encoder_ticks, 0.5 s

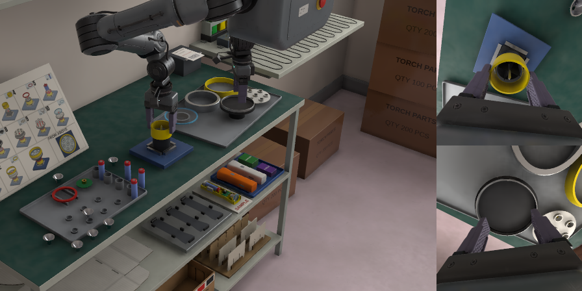R joints 71 54 -123 116 -48 -30 -80, 276 -271 89, -1 0 -100, 69 -72 -1, 78. L joints 66 26 -109 103 -65 -28 90, 335 100 101, 0 -1 -100, 97 25 0, 66. Torso joints 592. Base. Camera -791 1467 1125, 47 -71 -53, -82 -57 4
2851,2662,646,3372,1499,1709,1141,78,2800,2341,811,3222,1305,1734,3068,66,592,0,0,2048

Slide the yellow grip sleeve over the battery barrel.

2851,2662,646,3372,1499,1709,1142,78,2765,2322,782,3151,1372,1725,3009,61,592,0,0,2048
